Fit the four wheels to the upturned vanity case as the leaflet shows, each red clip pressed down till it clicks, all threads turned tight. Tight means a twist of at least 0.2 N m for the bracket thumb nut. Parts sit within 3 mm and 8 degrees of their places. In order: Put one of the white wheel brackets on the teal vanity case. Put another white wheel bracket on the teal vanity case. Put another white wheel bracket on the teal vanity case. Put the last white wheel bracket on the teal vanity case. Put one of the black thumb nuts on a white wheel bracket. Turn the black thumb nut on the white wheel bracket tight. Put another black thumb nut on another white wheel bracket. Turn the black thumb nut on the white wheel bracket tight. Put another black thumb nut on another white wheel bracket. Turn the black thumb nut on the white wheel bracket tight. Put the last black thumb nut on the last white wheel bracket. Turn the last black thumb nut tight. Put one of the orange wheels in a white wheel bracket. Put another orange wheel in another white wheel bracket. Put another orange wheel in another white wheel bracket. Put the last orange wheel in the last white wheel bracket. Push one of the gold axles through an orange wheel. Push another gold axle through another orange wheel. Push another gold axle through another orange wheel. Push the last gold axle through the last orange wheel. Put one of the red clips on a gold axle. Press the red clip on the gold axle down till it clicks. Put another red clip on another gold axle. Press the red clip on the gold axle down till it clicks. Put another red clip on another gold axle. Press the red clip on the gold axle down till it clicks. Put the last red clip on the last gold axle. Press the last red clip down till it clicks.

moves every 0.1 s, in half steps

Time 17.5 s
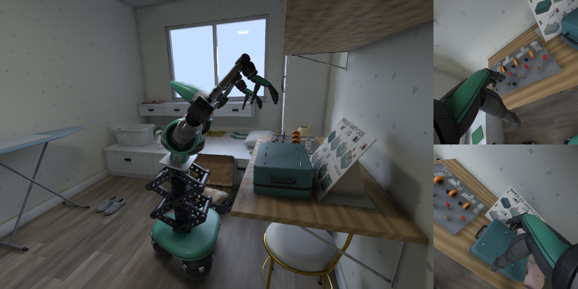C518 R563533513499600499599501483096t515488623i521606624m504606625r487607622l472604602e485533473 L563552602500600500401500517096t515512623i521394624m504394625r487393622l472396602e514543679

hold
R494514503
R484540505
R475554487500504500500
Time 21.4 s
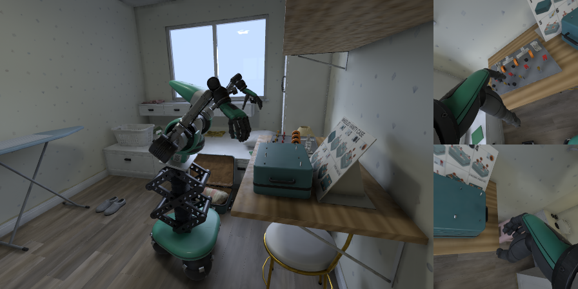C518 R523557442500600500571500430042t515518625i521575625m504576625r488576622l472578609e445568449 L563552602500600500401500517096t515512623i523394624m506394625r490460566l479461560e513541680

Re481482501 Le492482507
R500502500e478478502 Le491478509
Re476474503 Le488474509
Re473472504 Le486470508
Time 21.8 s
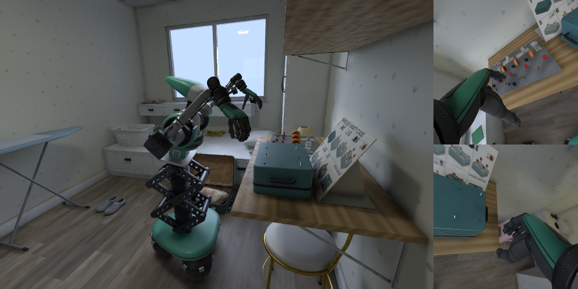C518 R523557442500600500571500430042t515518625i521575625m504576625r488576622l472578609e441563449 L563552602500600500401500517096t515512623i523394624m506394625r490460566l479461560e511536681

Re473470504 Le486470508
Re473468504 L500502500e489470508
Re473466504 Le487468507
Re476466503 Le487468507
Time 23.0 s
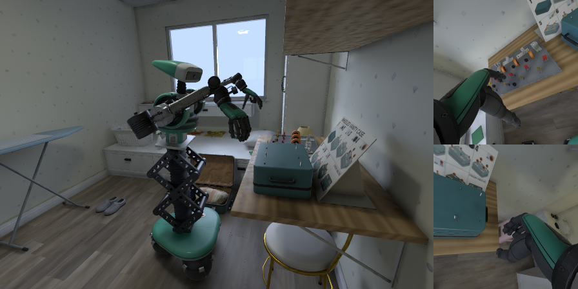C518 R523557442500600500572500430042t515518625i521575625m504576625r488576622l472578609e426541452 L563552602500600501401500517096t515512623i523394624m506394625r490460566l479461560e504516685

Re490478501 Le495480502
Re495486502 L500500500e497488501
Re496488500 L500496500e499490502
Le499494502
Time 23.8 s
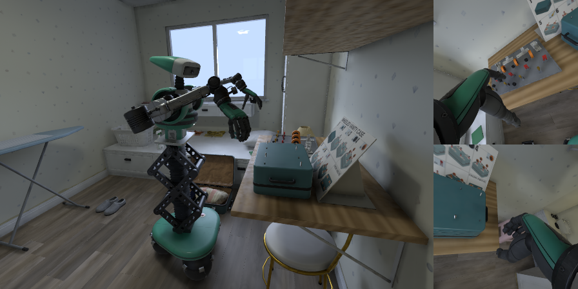C518 R523557442500600500572500430042t515518625i521575625m504576625r488576622l472578609e424537452 L563552602500600500401500517096t515512623i523394624m506394625r490460566l479461560e504512685

hold
B500500499
B502502493
B504505483
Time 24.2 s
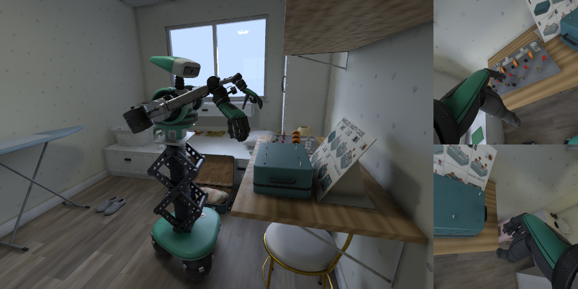C518 R521557441500600500571500429042t515518625i521575625m504576625r488576622l472578609e424537452 L564551601500600501402500519096t515512623i523394624m506394625r490460566l479461560e505512685

B506507473
B508509464
B511512456
B513514448
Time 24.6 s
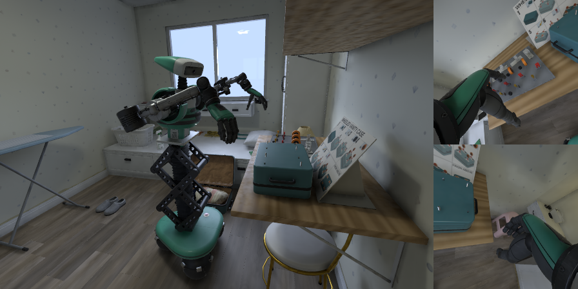C518 R511557437500600500563500423042t515518625i521575625m504576625r488576622l472578609e415537458 L569552591500600501404500528096t515512623i523394624m506394625r490460566l479461560e519512681

B515515440
B516517434
B518518429
B519519425
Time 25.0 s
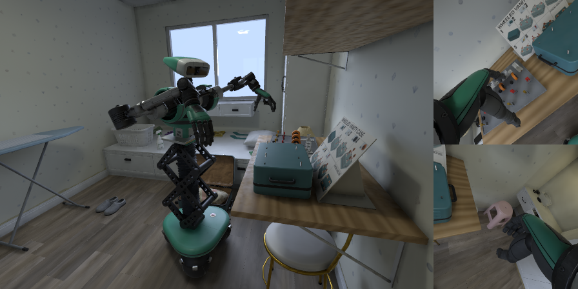C518 R487557431500600500544500410042t515518625i521575625m504576625r488576622l472578609e400537471 L578552569500600500413500549096t515512623i523394624m506394625r490460566l479461560e546512669

B520519422
B520520420
B520520419
B520520420
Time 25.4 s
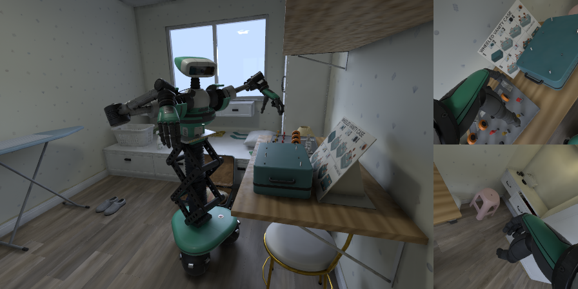C518 R460557430500600500521500402042t515518625i521575625m504576625r488576622l472578609e385537490 L582552542500600500427500568096t515512623i523394624m506394625r490460566l479461560e574512647

B519520422
B518519425
B517518430
B516516436
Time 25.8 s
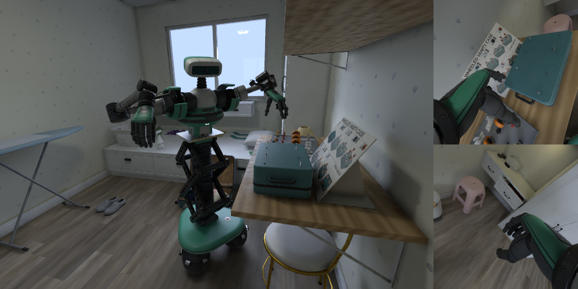C518 R439557435500600500502500400042t515518625i521575625m504576625r488576622l472578609e376537511 L580552520500600500442500581096t515512623i523394624m506394625r490460566l479461560e596512621

B514515442
B513513449
B511511457
B508509466
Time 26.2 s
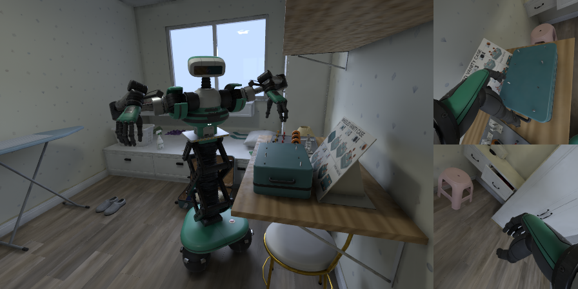C518 R421557441500600500485500401042t515518625i521575625m504576625r488576622l472578609e372537526 L575552502500600500457500590096t515512623i523394624m506394625r490460566l479461560e607512600

B505507475
B503504485
B502501494
hold
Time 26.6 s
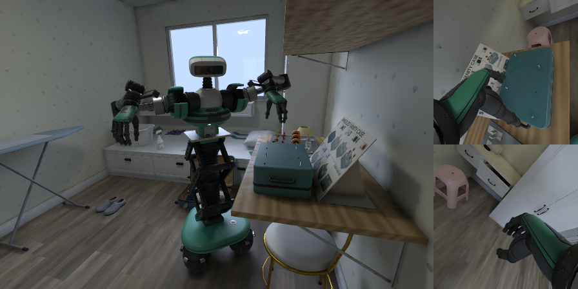C518 R417557444500600500481500402042t515518625i521575625m504576625r488576622l472578609e371537531 L573552498500600500460500592096t515512623i523394624m506394625r490460566l479461560e610512593

hold
hold
hold
L506500501i500502501
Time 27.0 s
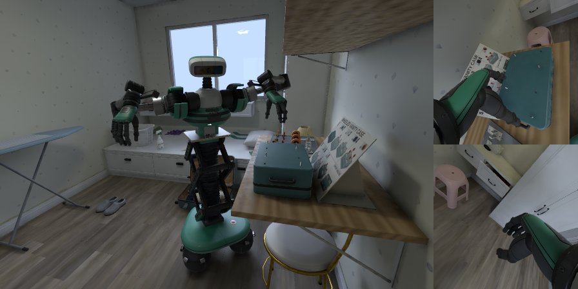C518 R417557444500600500481500402042t515518625i521575625m504576625r488576622l472578609e371537531 L573552498500600500460500592096t515512623i523394624m506394625r490460566l479461560e610512593

L526504498t500494501i500509501m500506500
L550508500500502500500t500489501i500514501m500512500
L575516518500506500500t500488501i501512500m500512500
L589524537500510500500t500487500i501510500m500512500
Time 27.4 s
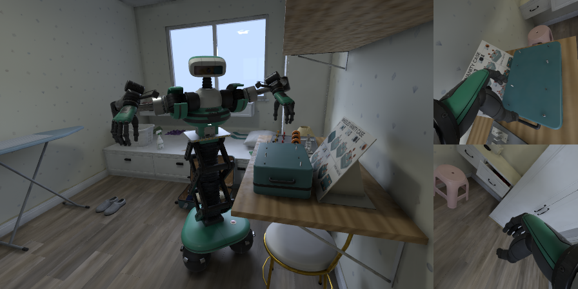C518 R417557443500600500481500402042t515518625i521575625m504576625r488576622l472578609e371537531 L585554500500600500463500593077t515500624i524409625m506406625r490460566l479461560e611516599

L590530552500514500500t500488500i500511500m500512500
L586530560500518500500t500487500i500511500m500512500
L583530566500518500500t500488500i500511500m500512500
L580530566500518500500t500489500i500506500m500512500
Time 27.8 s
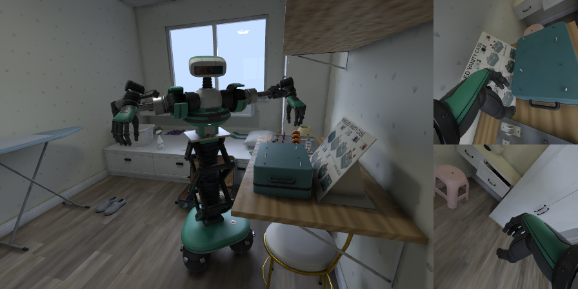C518 R417557444500600500481500402042t515518625i521575625m504576625r488576622l472578609e371537531 L604561514500600500475500597047t515485624i524423626m506422625r490460566l479461560e612527618

L576530569501518498500t500492500i500506500m500505500
L575532571501518498500t500498500i500504500m500504500
L574532572500520500500t500501500i500501500m500501500
L573532574500520500500t501487497i499508498m500508498r500500499l500500499e472536555
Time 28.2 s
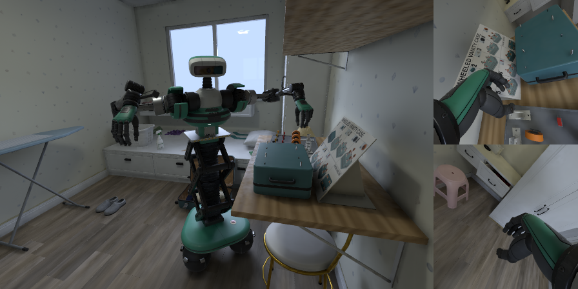C518 R417557444500600500481500402042t515518625i521575625m504576625r488576622l472578609e371537531 L620568529500600500489500599038t515480624i524427626m506427625r490460566l479461559e607535634

L572532576500520500500t500498500i500501500m500501500r501500500l501500500e474536547
L571532575500520500500t500491498i500505499m500505499r500500499e476528539
L570532577501518498500t499505501i500497501m500497501r500500501l500500501e479524530
L567534578503518499500
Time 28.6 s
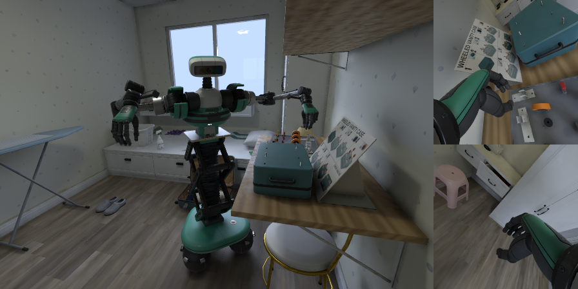C518 R417557444500600500481500402042t515518625i521575625m504576625r488576622l472578609e371537531 L634574544500600500501500600027t515473623i524431625m506431625r490460566l479461560e602542643

L566532579500520500500
L565532581500520500500
L565532581500518500500
L563532580500518500500
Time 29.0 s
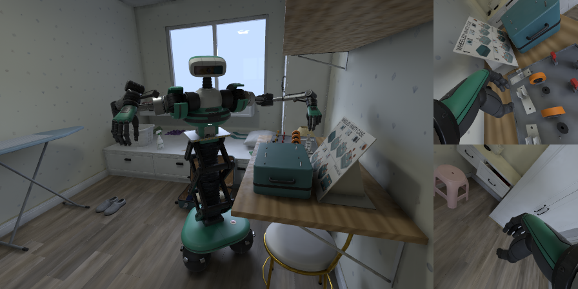C518 R417557444500600500481500402042t515518625i521575625m504576625r488576622l472578609e371537531 L650583564500600499517501599035t515478624i523429626m506428625r490460566l478461560e599544646

L561532581501520498500
L559532584501520498500e508500490
L558534586500520500500e511500483
L555534587500518500500e516494479
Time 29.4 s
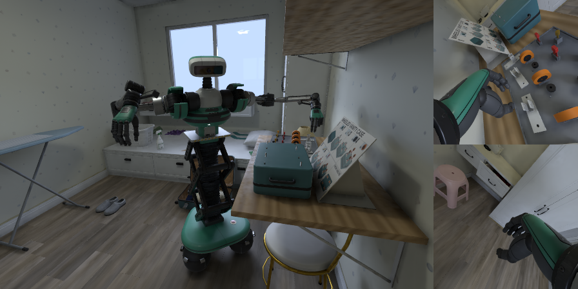C518 R417557444500600500481500402042t515518625i521575625m504576625r488576622l472578609e371537531 L663590582499600499531501595035t515478624i523429626m506428625r490460567l478461560e600544645

L551534587501518498500e518490476
L545534588503518499500
L537530591500516500500
L524530590500512500500
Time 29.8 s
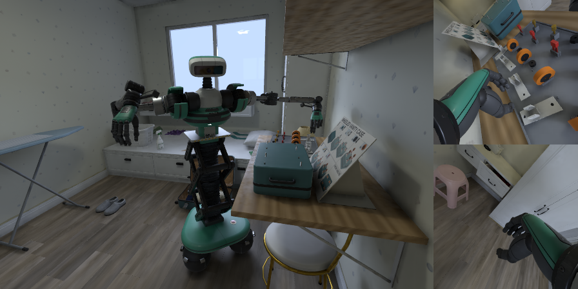C518 R417557444500600500481500402042t515518625i521575625m504576625r488576622l472578609e371537531 L671596600499600499541501591035t515478624i523429626m506428625r490460567l478461560e605541638

L504522573
L490510552
L489504528
hold
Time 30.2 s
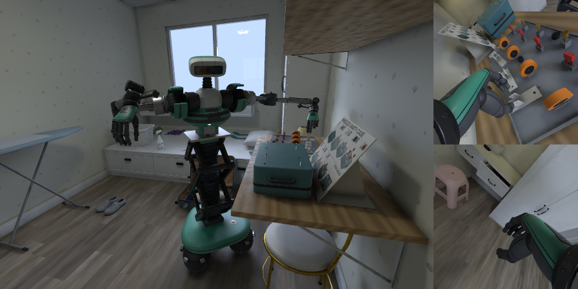C518 R417557444500600500481500402042t515518625i521575625m504576625r488576622l472578609e371537531 L671599612500600499544501590035t515478624i523429626m506428625r490460567l478461560e603542640

hold
hold
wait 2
L499498502
hold
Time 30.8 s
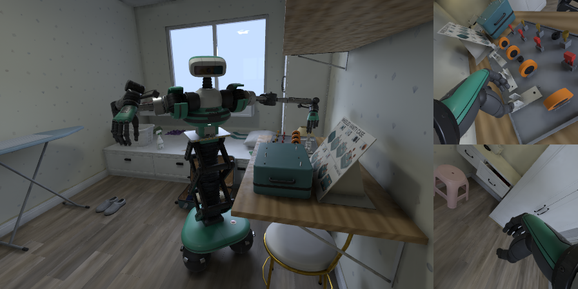C518 R417557444500600500481500402042t515518625i521575625m504576625r488576622l472578609e371537531 L671599612500600500544500590035t515478624i523429626m506428625r490460567l478461560e603542640

hold
hold
L501508503501502498500
L503518506
